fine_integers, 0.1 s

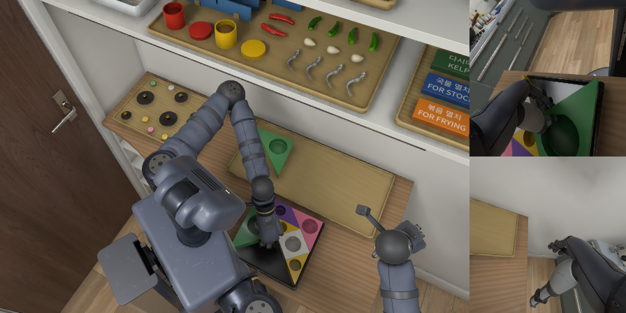R 492 -260 1077, 0 0 -100, 100 0 0, 96, tips 15 -12 123, 21 106 124, 4 106 125, -13 107 122, -28 104 102. L 254 -5 872, 1 10 -99, 29 95 10, 7, tips 17 -33 124, 24 -55 125, 8 -55 125, -10 -43 56, -22 -42 51. Base. Camera 1 -294 2043, 26 44 -86, 84 -55 -3
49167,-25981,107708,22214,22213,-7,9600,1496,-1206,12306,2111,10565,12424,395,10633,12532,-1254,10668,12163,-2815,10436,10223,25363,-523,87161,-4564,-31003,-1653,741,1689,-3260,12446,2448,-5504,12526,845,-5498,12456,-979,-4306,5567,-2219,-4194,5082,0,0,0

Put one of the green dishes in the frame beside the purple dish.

49141,-25999,107697,22216,22213,-4,9600,1492,-1200,12307,2112,10562,12425,393,10631,12533,-1256,10666,12164,-2816,10434,10224,25498,-605,86251,-4571,-31008,-1696,0,2072,-6483,11035,2054,-3992,11854,511,-4212,11697,-988,-4328,5559,-2187,-4196,5076,-20,0,-2
